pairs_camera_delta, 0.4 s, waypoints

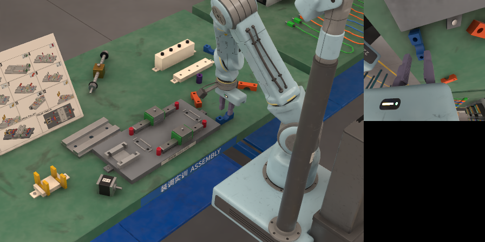R 138 -47 1911, -5 77 63, -67 -49 55, 27. Base. Camera 1217, 4 -77 -63

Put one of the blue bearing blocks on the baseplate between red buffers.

position x=-1 y=+28 z=+20 rotation rx=+0.1 ry=+0.4 rz=+0.2 | base forward=+0 left=+0 turn_left=+0.0
